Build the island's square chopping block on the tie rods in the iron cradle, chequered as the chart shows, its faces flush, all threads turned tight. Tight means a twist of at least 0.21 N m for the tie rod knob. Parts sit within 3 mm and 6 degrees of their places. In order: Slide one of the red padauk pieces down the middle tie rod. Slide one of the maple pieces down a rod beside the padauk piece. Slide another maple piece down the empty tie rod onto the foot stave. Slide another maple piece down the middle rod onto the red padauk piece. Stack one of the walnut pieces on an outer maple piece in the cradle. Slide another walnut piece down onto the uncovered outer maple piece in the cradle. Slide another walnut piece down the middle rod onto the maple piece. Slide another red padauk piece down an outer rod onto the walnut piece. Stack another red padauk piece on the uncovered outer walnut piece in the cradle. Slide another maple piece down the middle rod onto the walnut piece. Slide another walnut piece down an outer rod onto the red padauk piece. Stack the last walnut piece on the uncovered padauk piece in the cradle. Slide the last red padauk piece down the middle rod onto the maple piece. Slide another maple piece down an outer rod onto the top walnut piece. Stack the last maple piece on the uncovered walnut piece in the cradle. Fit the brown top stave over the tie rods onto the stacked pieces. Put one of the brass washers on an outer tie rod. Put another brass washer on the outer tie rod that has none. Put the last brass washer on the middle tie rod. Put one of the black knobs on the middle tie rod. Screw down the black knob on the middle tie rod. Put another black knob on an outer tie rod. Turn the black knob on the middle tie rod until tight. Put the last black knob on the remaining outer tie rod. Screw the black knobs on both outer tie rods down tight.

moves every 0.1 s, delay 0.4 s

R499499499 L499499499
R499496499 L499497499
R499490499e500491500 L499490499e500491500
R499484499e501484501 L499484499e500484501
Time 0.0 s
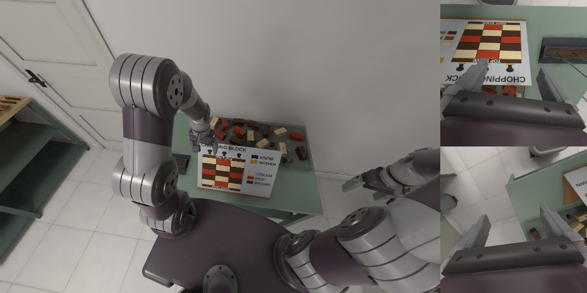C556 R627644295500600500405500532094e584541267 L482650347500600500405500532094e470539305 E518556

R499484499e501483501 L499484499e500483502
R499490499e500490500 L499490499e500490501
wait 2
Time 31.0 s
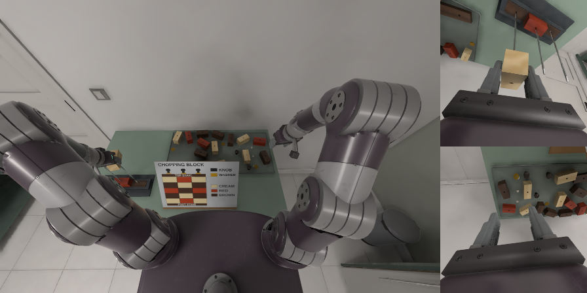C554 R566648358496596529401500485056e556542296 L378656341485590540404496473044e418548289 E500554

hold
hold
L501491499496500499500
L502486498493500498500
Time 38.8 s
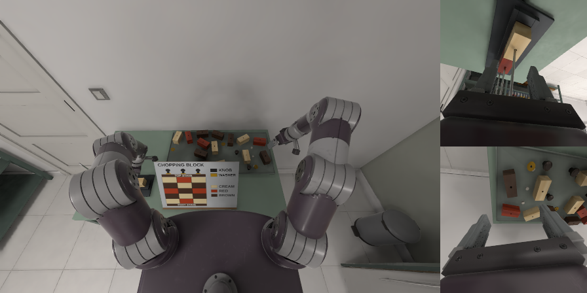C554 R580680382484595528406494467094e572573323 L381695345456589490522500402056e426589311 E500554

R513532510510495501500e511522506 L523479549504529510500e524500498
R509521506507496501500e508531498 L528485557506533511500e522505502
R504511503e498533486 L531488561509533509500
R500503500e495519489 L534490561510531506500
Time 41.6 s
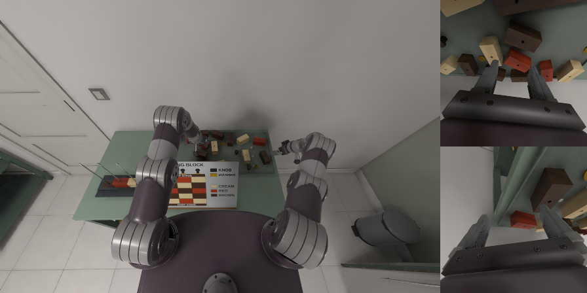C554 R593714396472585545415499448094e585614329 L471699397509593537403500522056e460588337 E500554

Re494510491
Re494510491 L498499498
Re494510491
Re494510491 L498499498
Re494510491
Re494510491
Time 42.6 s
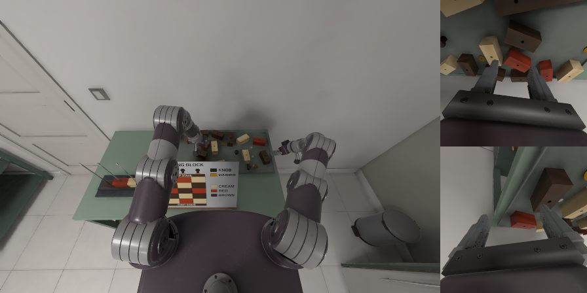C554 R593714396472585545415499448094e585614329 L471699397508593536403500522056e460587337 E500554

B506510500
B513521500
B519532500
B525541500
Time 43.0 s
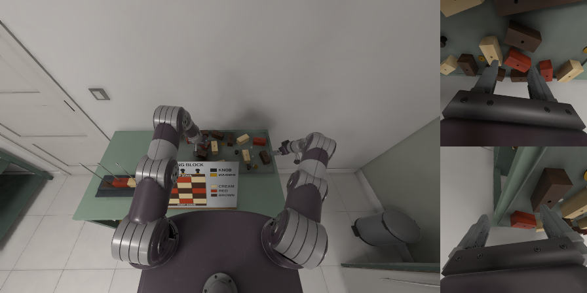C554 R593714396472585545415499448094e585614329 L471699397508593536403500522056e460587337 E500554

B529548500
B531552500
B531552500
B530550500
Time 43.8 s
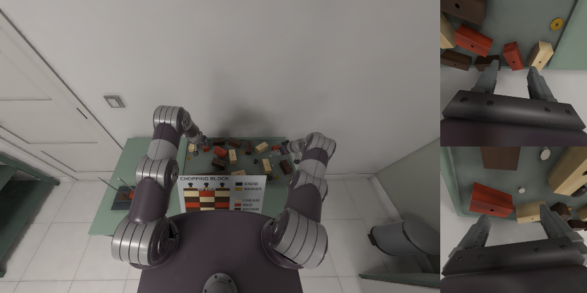C554 R593714396472585545415500448094e588614327 L471699396509593536403500522056e463588335 E500554

L502498496
hold
hold
hold
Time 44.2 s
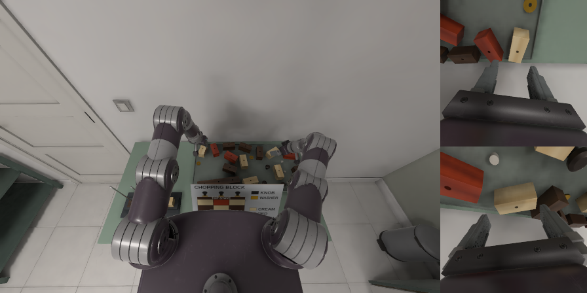C554 R594713395473585545415500448094e588613327 L472699396509593536403501522056e463587335 E500554

hold
hold
hold
hold
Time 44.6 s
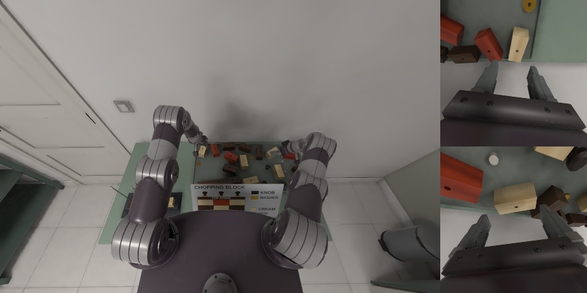C554 R592713396472585545415499448094e584613330 L471699397508593537403500522056e459587337 E500554

hold
hold
R498499499
hold
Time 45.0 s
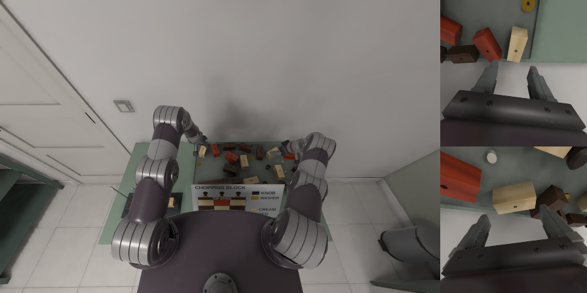C554 R593714396472585545415500448094e585614329 L471699396508593536403500522056e460587337 E500554

hold
L498501498
L498507498
L497516499
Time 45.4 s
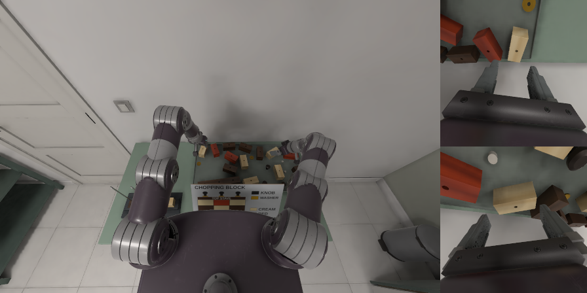C554 R592714396472585545415500448094e585614329 L471699396508593536403500522056e460587337 E500554

L496523498
L496526497
L497523497
L498518497
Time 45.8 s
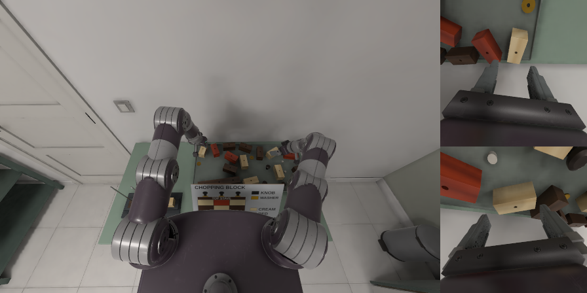C554 R592714396472585545415500448094e585614329 L471702397508593536403500522056e460589337 E500554

L498509497
L498502498
hold
hold
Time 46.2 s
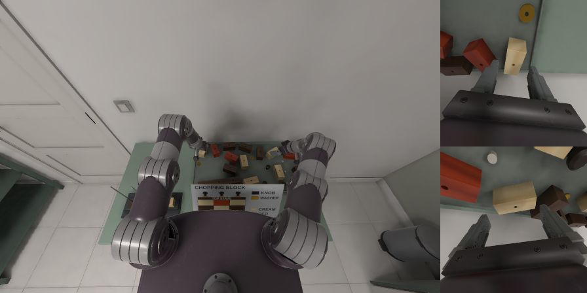C554 R592714396472585545415500448094e585614329 L470713396508593536402500522056e460598339 E500554

hold
hold
R496506499 L498509499
R493514500 L498518500500501500500
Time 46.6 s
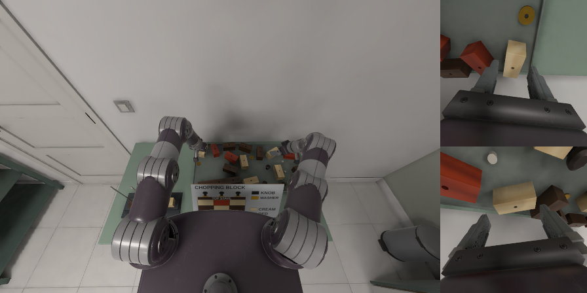C554 R592714396472585545415500448094e585614329 L469714396508593536403500522056e459601339 E500554

R494521500500501499500 L498524500
R497524499 L498526499
R498519498 L499520499
R499511498 L500511498
R499504498
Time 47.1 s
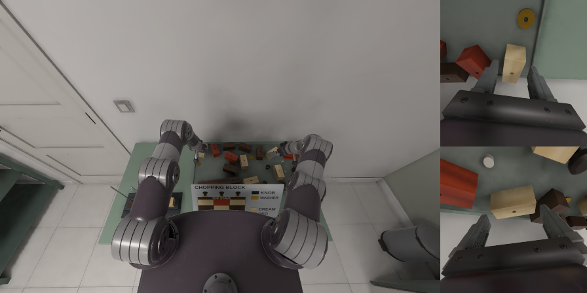C554 R591718397472585545415500448094e584617329 L469720397508593536403500523056e459605340 E500554

L499500498
hold
R499498499500500500460 L498499498501500499460
R499499499500500500460 L499499498501500499460
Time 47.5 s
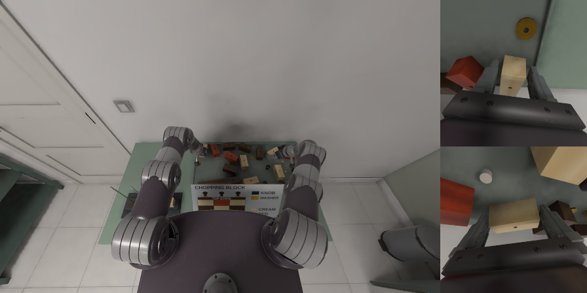C554 R591726396473585545414500448094e583626328 L469727396508593536403500523056e459614339 E500554

R499499499501500500460 L499499498500500500460
R499499499501500500490 L499499498500500500490
R499499499500500500490 L499499498500500500490
R499499499500500500490 L499499498500500500490
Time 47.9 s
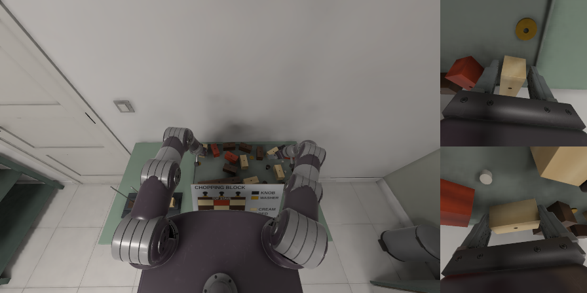C554 R591726396473585545414500449085e583626328 L469728397509593536403500523056e459614339 E500554

hold
hold
hold
hold
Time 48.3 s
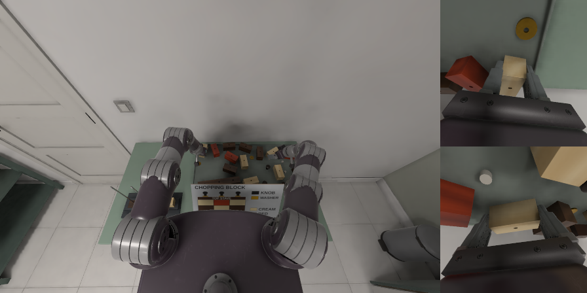C554 R591726396473585545414500449085e583627328 L469727397509593536403500523040e459614339 E500554

hold
hold
L499499497
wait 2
R499480499 L499480497
R498460498499501500500 L497461495500501500500
R493448493496504499500 L487453487499503503500
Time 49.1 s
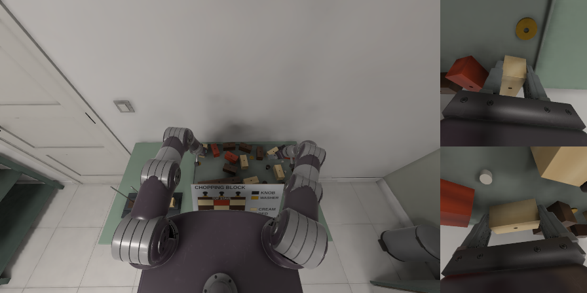C554 R591726396473585545414500449085e583627328 L469727397509593536403500523040e459614339 E500554

R487447486492507498500 L475456476498504506500
R481444481489512498500 L462459466497505507500
R475442476488515497500 L452466458495506508500
R473441473490516497500 L447470455494505506500
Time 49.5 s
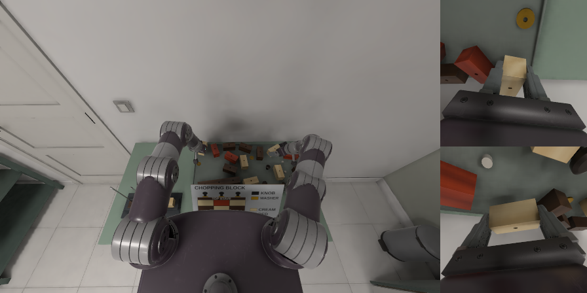C554 R591718396473585546414500449085e583617329 L469719396509593536403500524040e458606338 E500554

R473441473492515497500 L446472455494503504500
R473442474496513497500 L447473455494501502500
R472442474499511498500 L448473456495500500500
R471443474501509499500 L450471456496499498500
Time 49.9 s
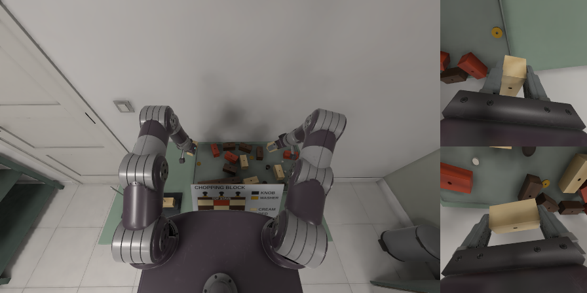C554 R582692388486592536405498468085e576586330 L452700383501595531406491532040e451585334 E500554

R471445473502508500500 L451470456497498496500
R472450475503506501500 L453469457498497495500
R475458479504504501500 L455468458500497494500
R482470485503503501500e491486480 L457466458501497494500e473475462
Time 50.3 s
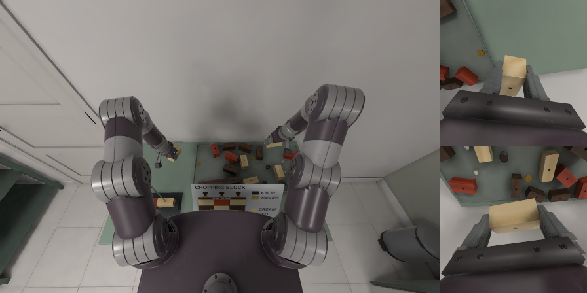C554 R571667377496594534401500487085e563559320 L429688366501597524406492535040e437570324 E500554

R489480490e492488482 L459465458503497494500
R495489495 L462464458504497495500
R499497497501500500500 L464463457504497496500
L466461454505498497500
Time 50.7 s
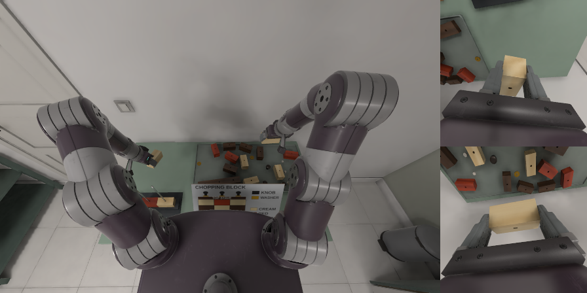C554 R561649369499592539400501495085e554542303 L411676351507597523405500532040e424559308 E500554

L469464452505498498500
L474469454505498499500
L479476458504499500500
L485487468502500501500
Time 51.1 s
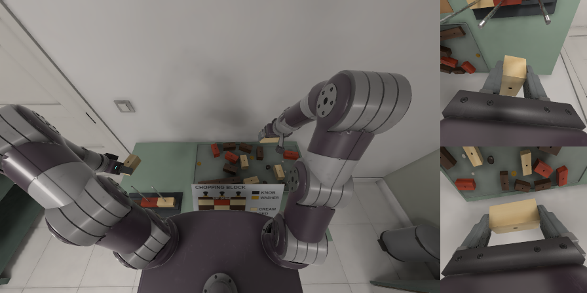C554 R557644366499591540400500497085e551539298 L392658331515594531404506527039e416549289 E500554

L490496478501500501500
R501499500 L495500488
hold
hold
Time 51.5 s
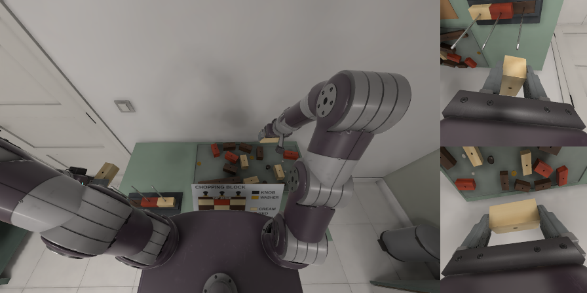C554 R557644367499591541400500496085e551539299 L381647314515591538404505526039e417543274 E500554

L501498499501500500500
hold
hold
L501499499
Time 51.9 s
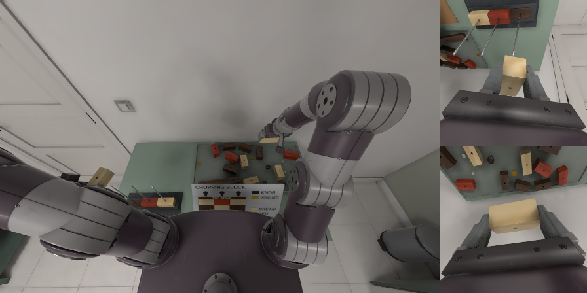C554 R557644367499591541400500496085e551539298 L378646308514591538403504526039e416543271 E500554

hold
L502499500
R502499499 L503499500
hold
hold
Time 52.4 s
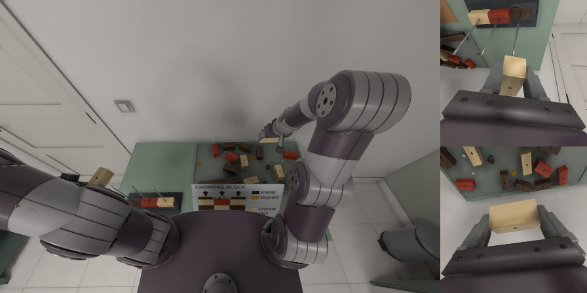C554 R557644367499591541400500496085e551539298 L378646308514591539403504526039e416543271 E500554

hold
L502512498
L502524497
L501523498500499500500
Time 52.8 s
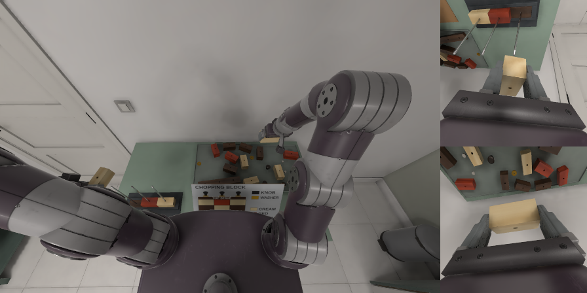C554 R558644367499591541400500497085e551539298 L379646308514591539403504526039e416543271 E500554

L501516499
L501509499
L502503498
L501503498
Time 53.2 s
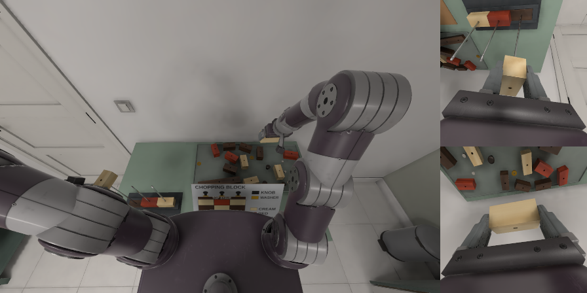C554 R558644367499591541400500496085e551539298 L379653308515591539404505526039e413546272 E500554

L501505499
L501504499
hold
hold
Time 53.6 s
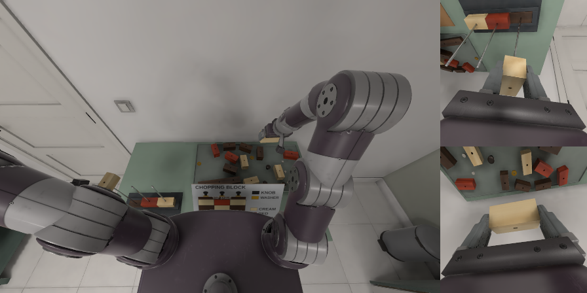C554 R558644367499591541400500497085e551539298 L379657308514591539403504525039e410549273 E500554

hold
hold
L500501498
L499505497
L500509498
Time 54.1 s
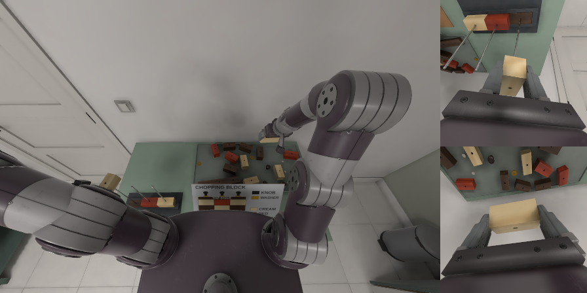C554 R558644367499591541400500496085e552539298 L379659308514591539403504525039e409550273 E500554

L500513499500502501500
L499520501499512503500
L498527502498523505500e480520513
L496530503499527504500e476525515
L495532503500528502500e475530514
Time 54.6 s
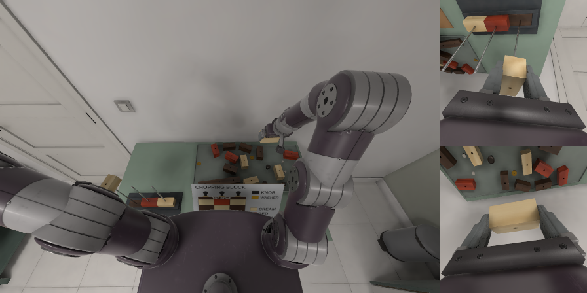C554 R558644367499591541400500496085e551539298 L379662308515591539403505525039e407551273 E500554

L496532503500528501500e478532515
L496530503500528501500e480532515
L497530503501528501500e482532516
L497531504501528501500
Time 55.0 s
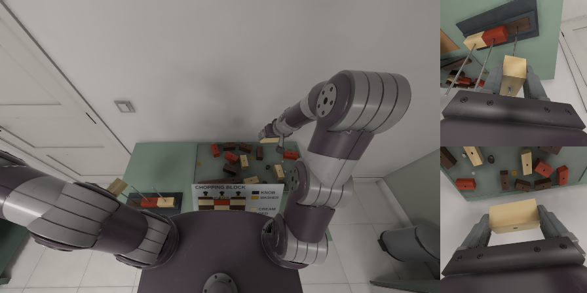C554 R558644367499591541400500496085e551539299 L378673309521592532414501552040e399560278 E500554

L498531505501528501500
L498531505500529500500
L499531505500529500500
L500529504501526501500
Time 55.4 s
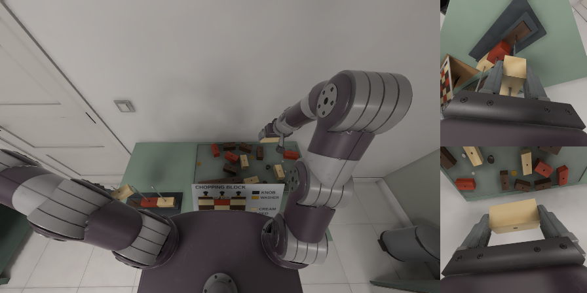C554 R558644367499591541400500496085e552539298 L376688311532593520444501583040e390574285 E500554

L500520502501516502500
L499512500
L500511498
L500513498
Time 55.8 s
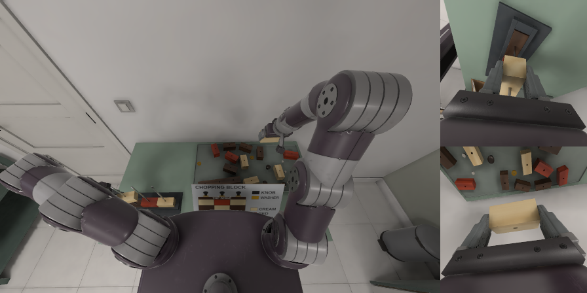C554 R558644367499591541400500496085e552539298 L375702313538592505485501599040e386590293 E500554

L500509498
hold
hold
hold
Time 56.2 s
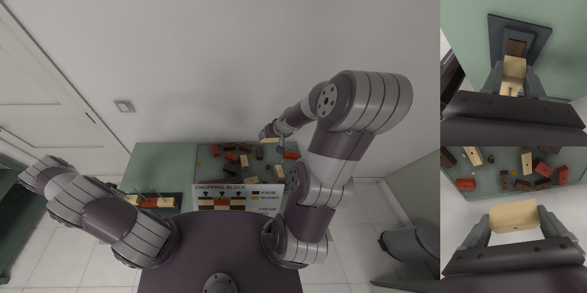C554 R558644366499591541400500497085e551539298 L374710314537593500499500600039e385598295 E500554

L501511498
L501523499
L501521499
L501512498499500500516
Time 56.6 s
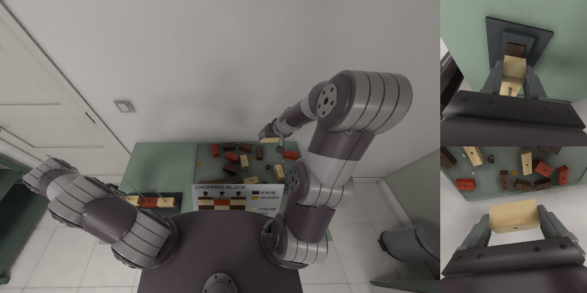C554 R558644366499591541400500496085e551539298 L374713314537593501499500600039e384600295 E500554

L501504498
hold
hold
hold
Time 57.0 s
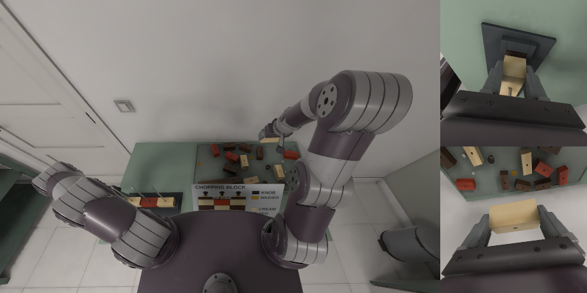C554 R558644366499591541400500496085e551539298 L374719315537593500499500600039e384607296 E500554

hold
L493477500
L487456502
L494456516501501501500
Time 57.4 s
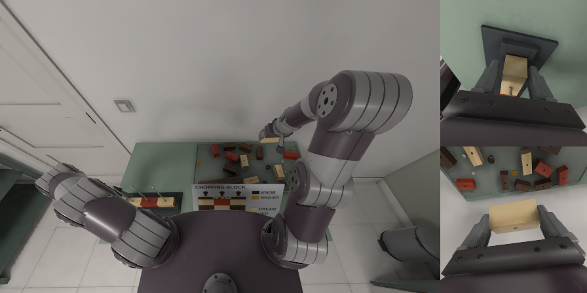C554 R558644367499591541400500497085e552539298 L374721314537593500499501600055e384608296 E500554

L506468533501502501500
L519482548500503501500
L529493556501503501500
L536497556502503501500
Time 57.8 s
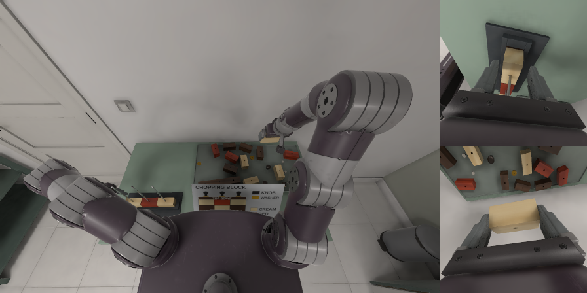C554 R558644367499591541400500497085e552539298 L371710316537593500499500600055e384601296 E500554

L540498553502504501500
L545498548502504501500
L549498546502504500500
L552498543502504500500
